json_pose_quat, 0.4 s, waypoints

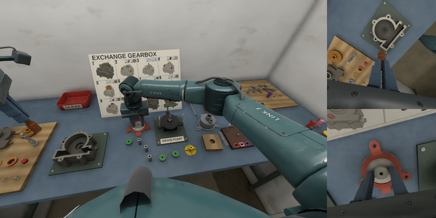R 503 50 880, -1 0 -100, 1 -100 0, 33. L 391 328 1101, 1 0 -100, -91 -42 -1, 5. Base. Head -9 45. Camera 110 -12 1354, 70 -11 -70, -15 -99 0
{"right": {"position": [0.503, 0.050, 0.880], "rotation": [0.001, -1.000, -0.003, 0.007], "gripper": 0.033}, "left": {"position": [0.391, 0.328, 1.101], "rotation": [0.001, -0.843, 0.539, -0.003], "gripper": 0.005}, "base": [0.000, 0.000, 0.000], "head": [-0.149, 0.780]}

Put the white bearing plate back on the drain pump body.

{"right": {"position": [0.503, 0.050, 0.879], "rotation": [0.001, -1.000, 0.001, 0.006], "gripper": 0.000}, "left": {"position": [0.391, 0.328, 1.102], "gripper": 0.000}}
